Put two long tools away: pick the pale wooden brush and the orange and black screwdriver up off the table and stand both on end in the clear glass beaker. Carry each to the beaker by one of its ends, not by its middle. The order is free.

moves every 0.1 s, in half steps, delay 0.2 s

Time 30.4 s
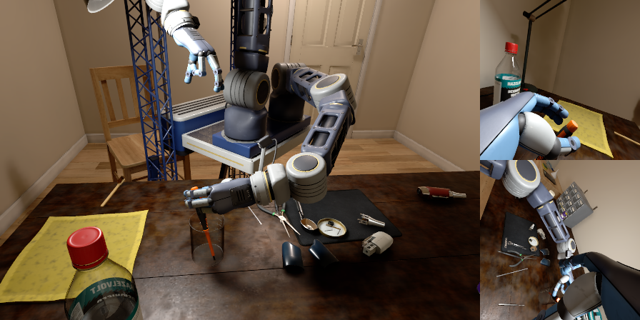C527 R476530410500600500578500438080t513489603i520589604m505590605r491533560e507456477 L478576364426543552562513578030t512482605i520440606m505440605r491466555e559541431

R493506509502508499500t500512501 L514484492
R484514513504516500500t500514501i500488500m500488500 L526468483
R477522518508524499500t500512500i500490500m500488500 L535450475
R473528524508530499500t500512500i500488500m500488500 L543436477500498500500
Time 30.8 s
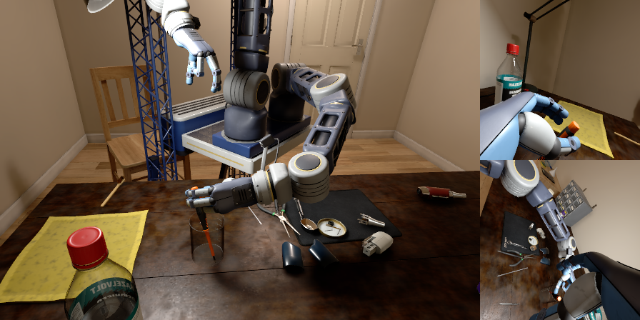C527 R475531411500600501576501434065t513500605i520576606m505579605r492533556e507456477 L480573362426543552562512578030t512482605i520440606m505440605r491466555e559540431

R467532526509534501500t500512500i500488500m500488500 L550424485501496497500
R466532524511536500500t500511500i500489500m500488500 L563430497502492493500
R465532520511534500500t500509500i500494500m500495500 L575454516501486487500
R463532521510534503500t500503500i500496500m500494500 L587472530504480483500
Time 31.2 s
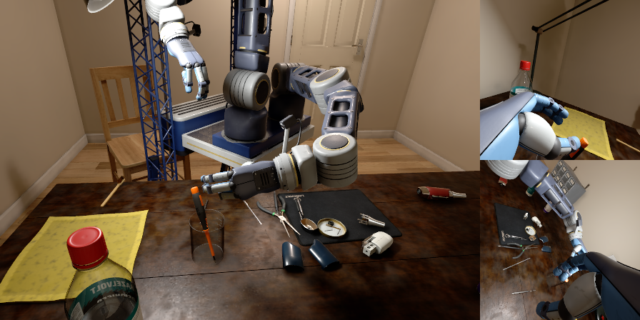C527 R468538415501600508558506419037t513514605i520562606m505565605r492533556e507456477 L490559358426544550560511579030t512482605i520440606m505440605r491466555e563532432

R460532520510534503500t500501500m500499500 L591480540503478481500
R460534518510536503500t500503499i500497499m500496499r500500499 L591482542503478480500
R457534517510536503500t500502500i500500499m500499500r499500500 L593484541505478481500
R456534515509534505500i500501500m500499500 L593484539505478481500
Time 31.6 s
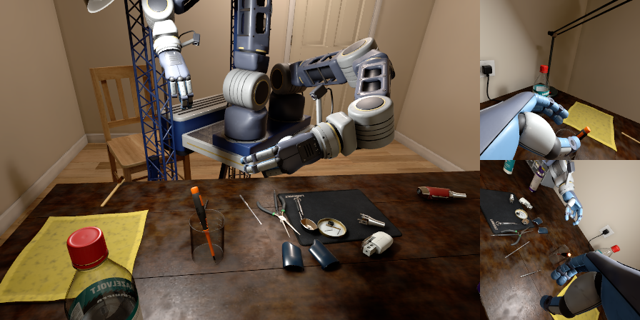C527 R460546419504599515534513407026t513519605i520557606m505558605r492533556e504455473 L510554364425552540548502588030t512482605i520440606m505440605r491466555e583513445

R454534514509534505500 L593482539503478481500
R451534513509536505500 L591482540503478481500
R451534511509536507500 L591482540503478480500
R449534507509534507500 L590482538505478479500
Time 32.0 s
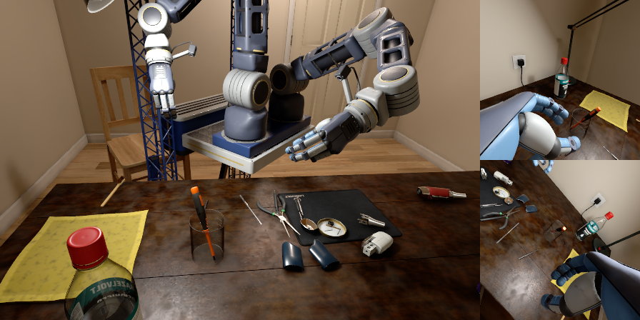C527 R450553422506598521508521402023t513521605i520558605m505557605r491533556e499455468 L531551372427562529532493595030t512482605i520440606m505440605r491466555e592497460

R446534504508534510500 L592482537505478481500
R443534503508534510500 L592482537503478481500
R441534502508534510500 L590482538503478481500
R437534499509534512500 L586484537503480481500
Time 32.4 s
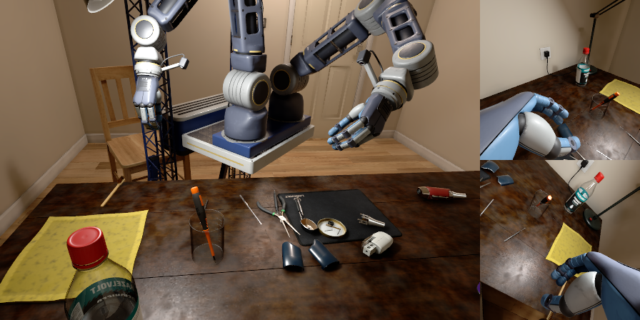C527 R439561424506596526480527406023t513521605i520558605m505557605r491533556e492456461 L551548380433572519513487598030t512482605i520440606m505440605r491466555e593484475

R437534497509534512500 L578486534504482483500
R437536497509534512500 L565488528503484486500
R434536496508534514500 L545490521502488489500
R438534496507534512500 L527492513502494493500
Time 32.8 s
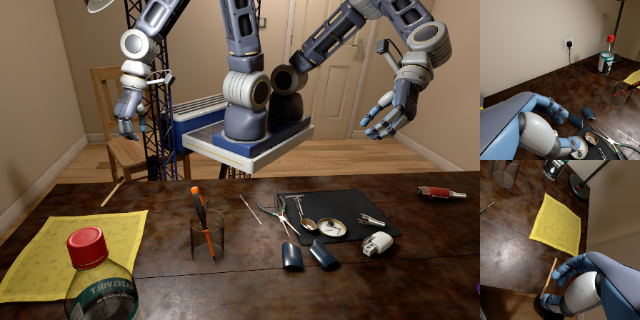C527 R425569423506595531454531417023t513521605i520558605m505557605r491533556e483459450 L570545387440580511496483598030t512482605i520440606m505440605r491466555e591476485

R448532499504534511500 L509496507501498497500
R455530500501534513500
R465530503498536511500 L498498501
R474528504495534510500
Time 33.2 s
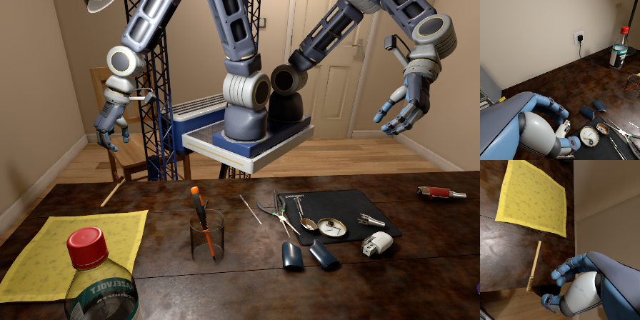C527 R413577422506594534431529433023t513521605i520558605m505557605r491533556e476464438 L575544390443582509491483598030t512482605i520440606m505440605r491466555e590475486

R481526505493534509500
R486526508491534510500 L499498503
R493524509489534511500
R497522510487534510500
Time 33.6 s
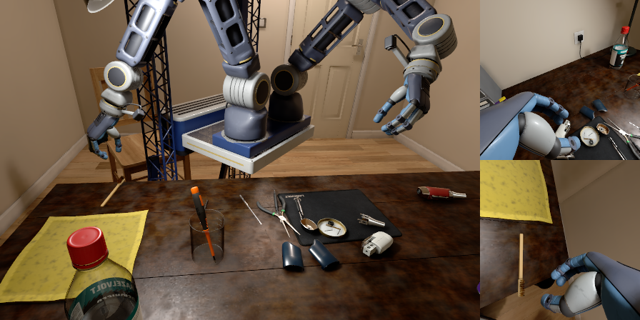C527 R407584423507596528414520453023t513521605i520558605m505557605r491533556e471468433 L575544389443582509491482598030t512482605i520440606m505440605r491466555e590475486

R499522509487532510500
R504522511484532508500
R507520512484532508500
R509518512484530508500
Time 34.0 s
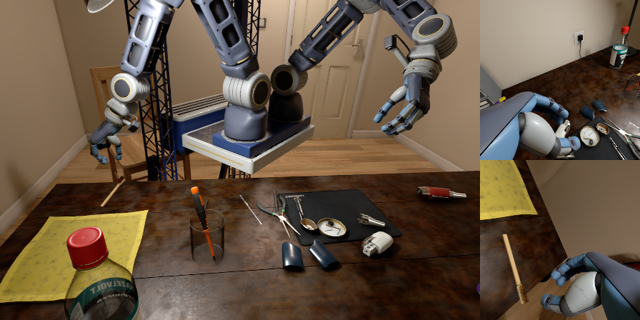C527 R407589424506598517404510476023t513521605i520558605m505557605r491533556e465469437 L575544389443582509491482598030t512482605i520440606m505440605r491466555e590475486

R510516509484528508500
R510514509486522508500
R507510508491516506500
R504506505494510502500
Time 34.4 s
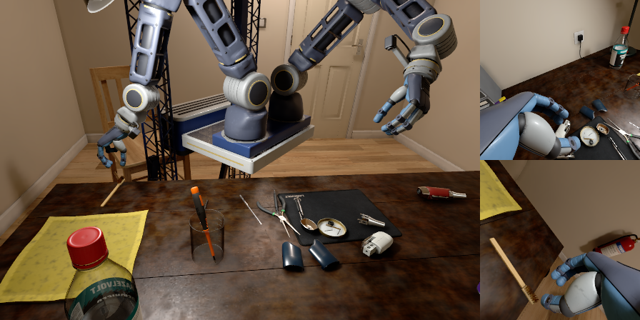C527 R409593426502600504400502497023t513521605i520558605m505557605r491533556e460470440 L575544389443582509491482598030t512482605i520440606m505440605r491466555e590475486

hold
hold
hold
hold
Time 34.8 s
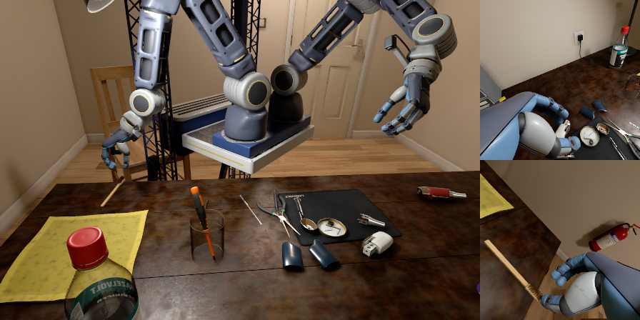C527 R410594426500600500400500503023t513521605i520558605m505557605r491533556e460471440 L575544389443582509491482598030t512482605i520440606m505440605r491466555e590475486

hold
R497498503
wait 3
R498514501e492512484
R498532501e478524472
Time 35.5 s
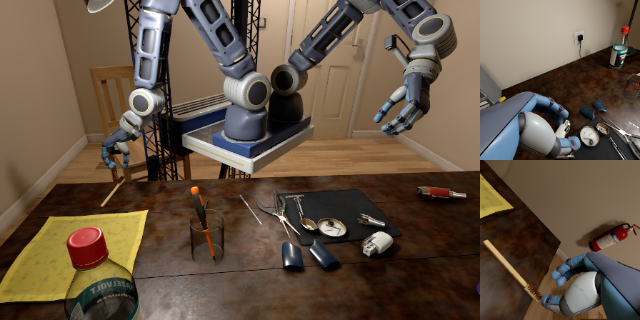C527 R410594426500600500400500503023t513521605i520558605m505557605r491533556e460471440 L575544389443582509491482598030t512482605i520440606m505440605r491466555e590475486

R500542500
R500544500
R498538501
R499528503
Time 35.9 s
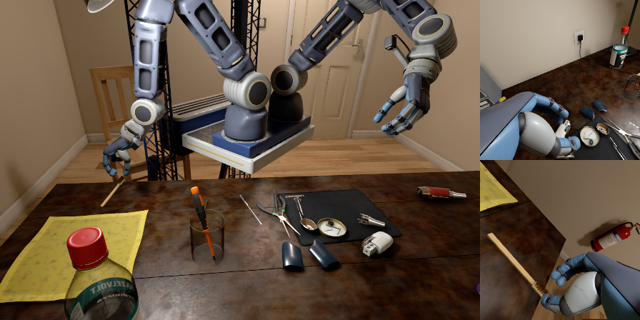C527 R410603426500600500400500503023t513521605i520558605m505557605r491533556e453477435 L575544389443582509491482598030t512482605i520440606m505440605r491466555e590475486

R501514502
hold
hold
hold
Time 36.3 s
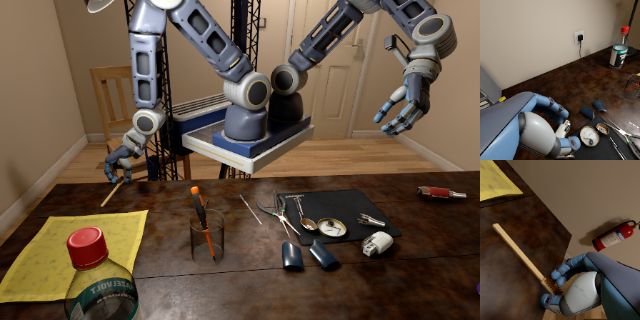C527 R410607426500600500400500503023t513521605i520558605m505557605r491533556e450480433 L575544389443582509491482598030t512482605i520440606m505440605r491466555e590475486

Rt500506500i500495500m500495500
hold
Rt500506500i500495500m500495500
Rt500506500i500495500m500495500
Rt500505500i500495500m500495500
Rt500505500i500495500m500495500
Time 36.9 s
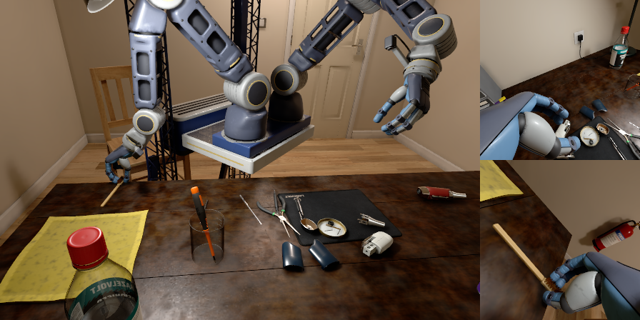C527 R410607426500600500400500503012t513527605i520552605m505552605r491533556e450480433 L575544389443582509491482598030t512482605i520440606m505440605r491466555e590475486

Rt500501500i500494500m500499500
Rt500505498i500498499m500498499
Rt501510496i499497498m500496497r501501498
Rt501514495i499496498m500494497r501500497
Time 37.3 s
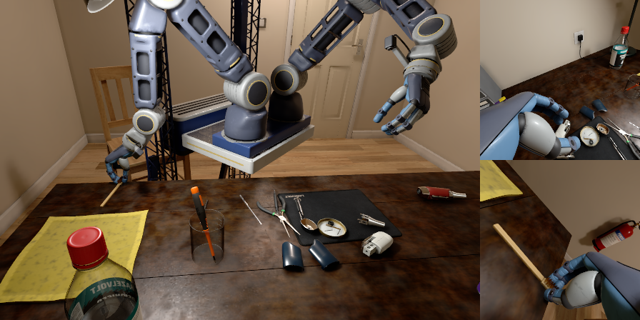C527 R410606426500600500400500503006t513529605i520548606m505549606r491533556e450480433 L575544389443582509491482598030t512482605i520440606m505440605r491466555e590475486

Ri499495498
Rt501511496r500500498
Rr500500498
Rr500500498
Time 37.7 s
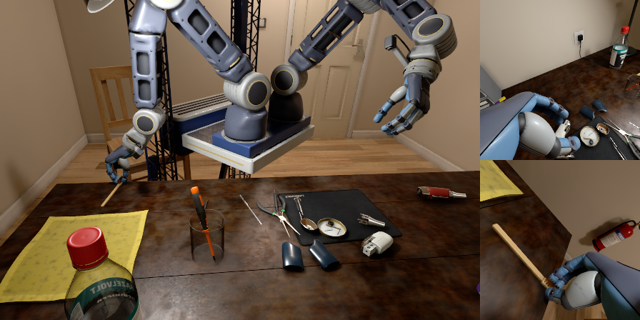C527 R410607426500600500400500503004t513532604i520548605m506548605r492534552e450480433 L575544389443582509491482598030t512482605i520440606m505440605r491466555e590475486

hold
R498492501501500502500r500500498
R498474501503500501500
R497450499507496502500
R498428494511490506500r500501498
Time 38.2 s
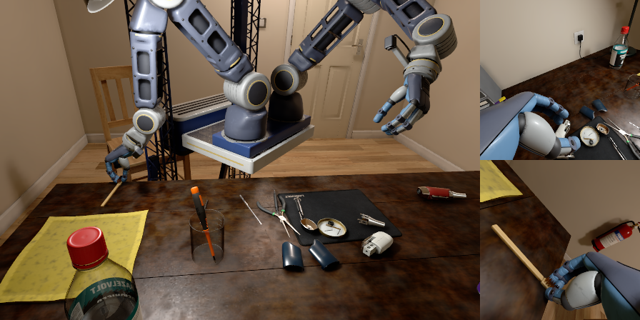C527 R410604426499600501400499503004t513532604i520548605m506548605r492534550e452478433 L575544389443582509491482598030t512482605i520440606m505440605r491466555e590475486

R497418488515484511500
R497416482518480514500e578456508
R498420477519478516500e570464514
R497428475519476516500r499501499e561472513
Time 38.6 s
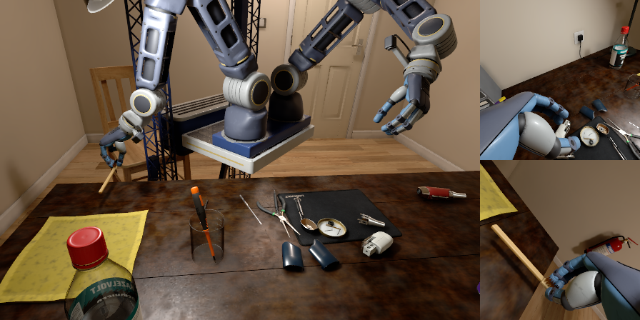C527 R409587423491599511401492491004t513532604i520548605m506548605r492535548e469468434 L575544389443582509491482598030t512482605i520440606m505440605r491466555e590475486

R504434471520476518500
R514436464521478520500
R530440456523482521500
R549446449526486522500
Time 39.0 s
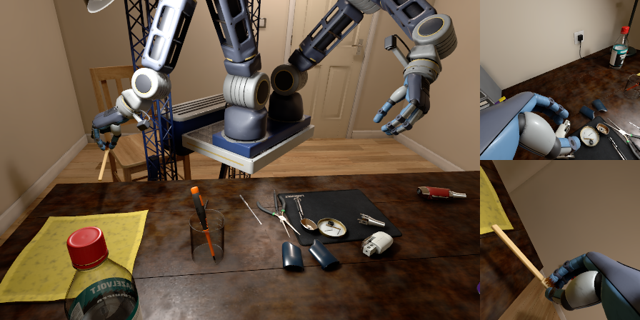C527 R410572417474594523406481472004t513532604i520548605m506548605r491536547e482463437 L575544389443582509491482598030t512482605i520440606m505440605r491466555e590475486

R566454444526492522500
R574460441526496522500
R577462440526498522500
R579462439525500520500
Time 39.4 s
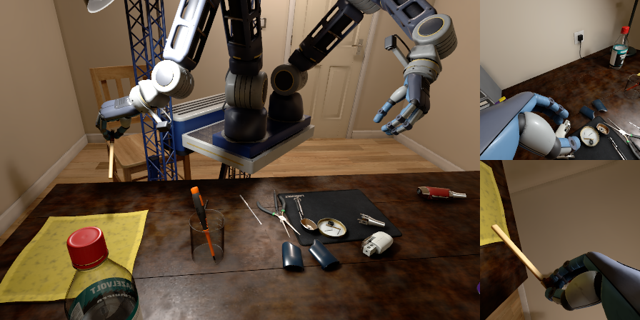C527 R423561405457582538412472461004t513532604i520548605m506548605r491536547e493461436 L575544389443582509491482598030t512482605i520440606m505440605r491466555e590475486

R579464439525500520500
R578468437527498520500e529518459
R578472435530498516500
R575476434533498513500
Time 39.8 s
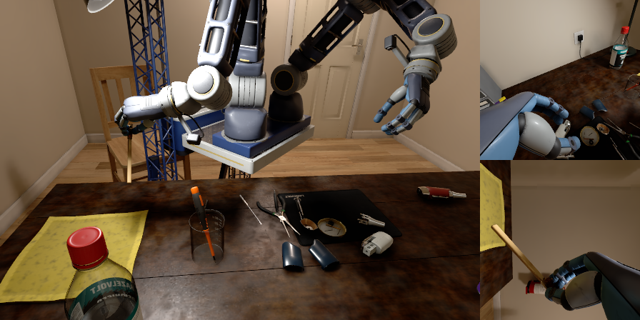C527 R441553391445565552418467454004t513532604i520548605m506548605r491536547e501464428 L575544389443582509491482598030t512482605i520440606m505440605r491466555e590475486

R572482431533498508500
R566486433534498506500
R561490435536498503500
R557496437537500501500
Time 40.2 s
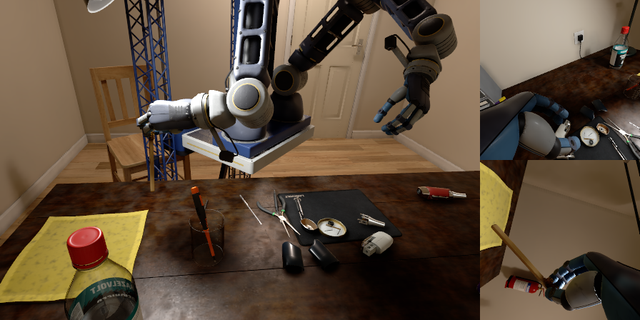C527 R457548376440545566421474445004t513532604i520548605m506548605r491536547e508471416 L575544389443582509491483598030t512482605i520440606m505440605r491466555e590475486

R553500438537500496500
R548502441536500494500
R543504445535500495500t502511497i498494498r500501500
R539504451530500495500
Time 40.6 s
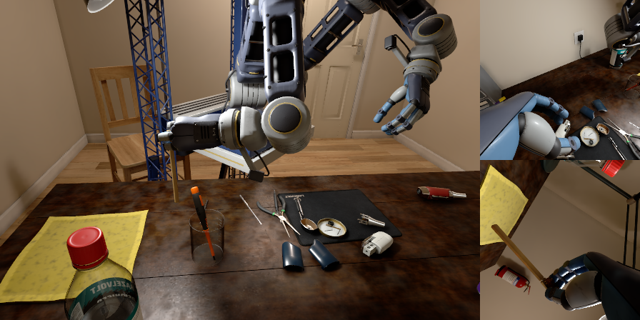C527 R471547361440524577420495440004t513532604i520548605m506548605r491536547e513481405 L575544389443582509491483598030t512482605i520440606m505440605r491466555e590475486

R530504460524500495500
R520504475517500495500
R510502487512500497500
R503498497
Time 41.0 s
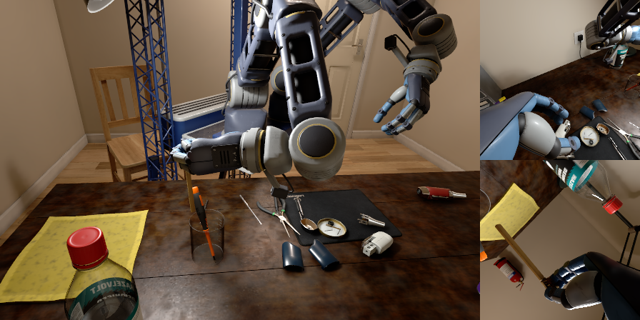C527 R477548354441513580420507440004t513532605i519548605m506548605r491537547e516489397 L575544389443582509491482598030t512482605i520440606m505440605r491466555e590475486

hold
hold
hold
R498514501500500496500
R498532501502500493500
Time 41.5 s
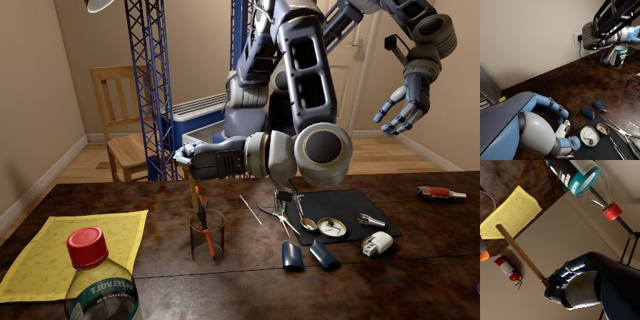C527 R477548353441512580420508440004t513532605i519548605m506548605r491537547e516490397 L575544389443582509491482598030t512482605i520440606m505440605r491466555e590475486

R498552501
R499564503501500497500
R499570503
R499570503
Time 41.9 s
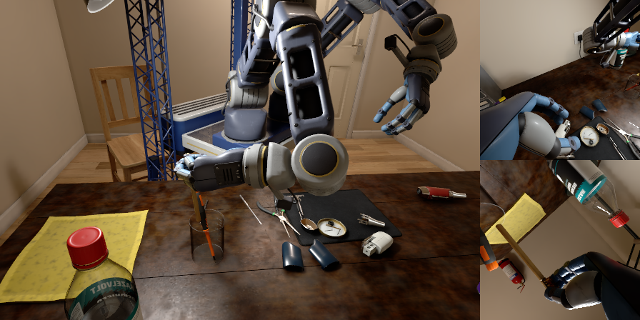C527 R477557353442513580421511440004t513532605i519548605m506548605r491537547e516495393 L575544389443582509491482598030t512482605i520440606m505440605r491466555e590475486

R499564503
R499558503
R499544503
R501526502
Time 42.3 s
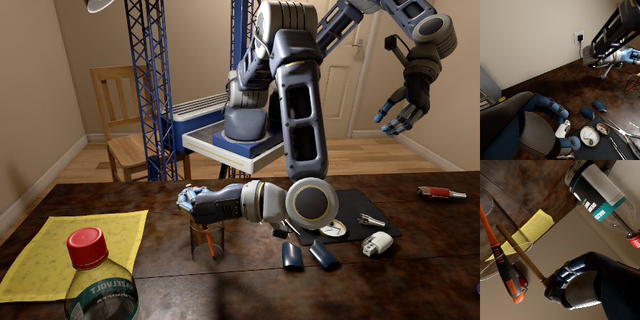C527 R477572353442513580421512440004t513532605i519548605m506548605r491537547e517504388 L575544389443582509491482598030t512482605i520440606m505440605r491466555e590475486

R500510500
hold
hold
R499498503
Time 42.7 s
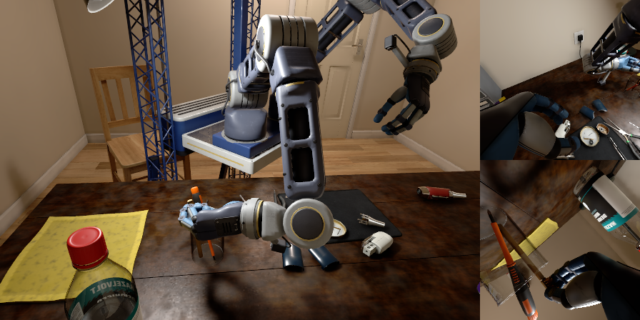C527 R477578353442513580421512440004t513532605i519548605m506548605r491537547e517507387 L575544389443582509491482598030t512482605i520440606m505440605r491466555e590475486

Rt500508497i500496498m499496498
Rt500503499i500499499m500499499
Rt500499500i500501500m500501500
Rt500497500i500503500m500503500
Rt500495500i500505500m500505500
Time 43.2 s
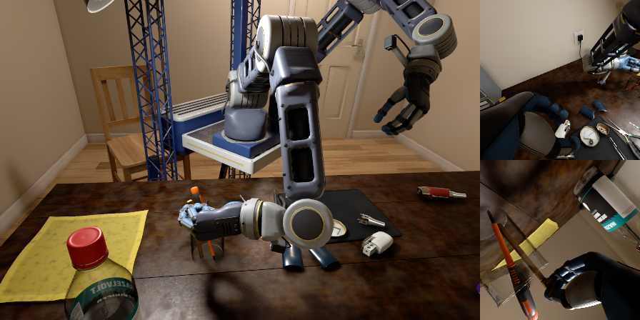C527 R477578353442513580421512440006t513530605i520549605m506549605r491537547e517507387 L575544389443582509491482598030t512482605i520440606m505440605r491466555e590475486

Rt500489499i500510500m500510500r500499503
Rt500491500i500507500m500508500r501498505
Rr501498506
Rm500501500r500499505
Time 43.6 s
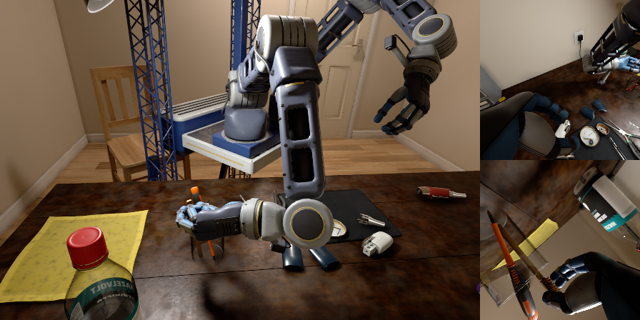C527 R477578353442513580421512440023t513522604i520558605m506557605r491535550e517507387 L575544389443582509491482598030t512482605i520440606m505440605r491466555e590475486

hold
R500498500r500500502
R507492491t500501500
R517484478
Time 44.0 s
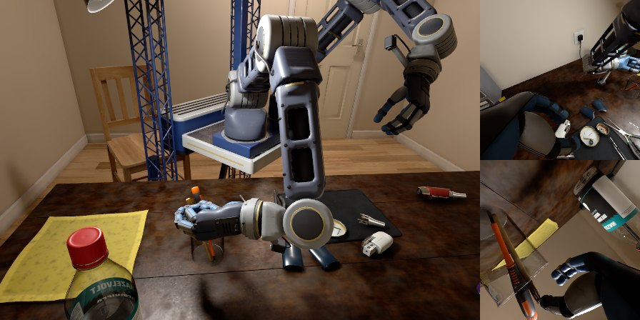C527 R477578353442513580421512440026t513519605i520558605m505559605r491534555e517507387 L575544389443582509491482598030t512482605i520440606m505440605r491466555e590475486

R526466466
R529446459
R528426461
R526414466
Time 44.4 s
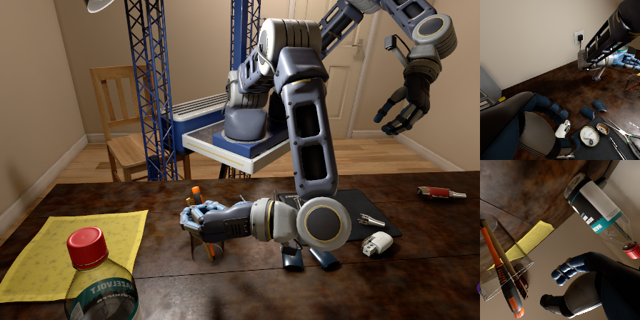C527 R482571345442513580421512440025t513520605i520558605m505559605r492534555e519508386 L575544389443582509491482598030t512482605i520440606m505440605r491466555e590475486

R523414470
R520424473
R514442482
R508462488
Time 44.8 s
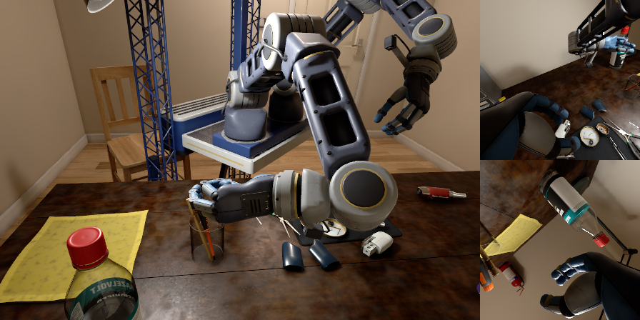C527 R488553338442513580421512440025t513520605i520558605m505559605r492534555e521506388 L575544389443582509491482598030t512482605i520440606m505440605r491466555e590475486

R504482494
R500494500
hold
hold
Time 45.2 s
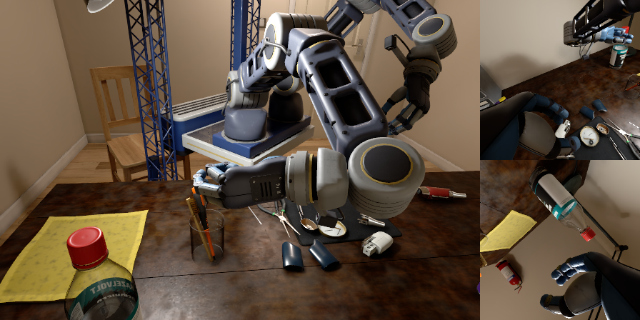C527 R489548336442513580421512440025t513520605i520558605m505559605r492534555e521506388 L575544389443582509491482598030t512482605i520440606m505440605r491466555e590475486

hold
hold
hold
hold
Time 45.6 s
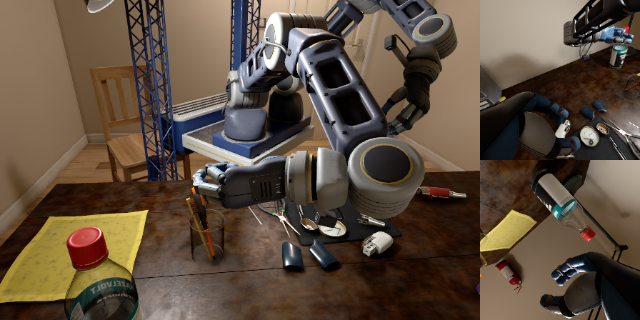C527 R489548336442513580421512440025t513520605i520558605m505559605r492534555e521506388 L575544389443582509491482598030t512482605i520440606m505440605r491466555e590475486

hold
hold
hold
hold
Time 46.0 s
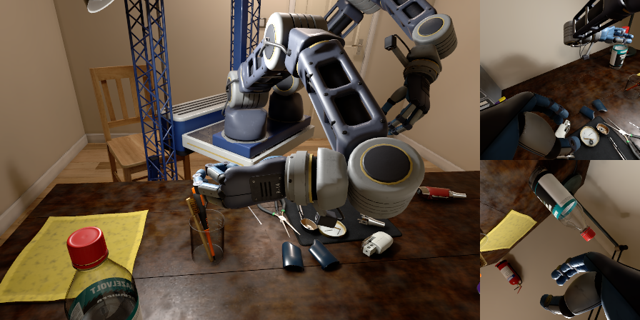C527 R489548336442513580421512440025t513520605i520558605m505559605r492534555e521506388 L575544389443582509491482598030t512482605i520440606m505440605r491466555e590475486

done
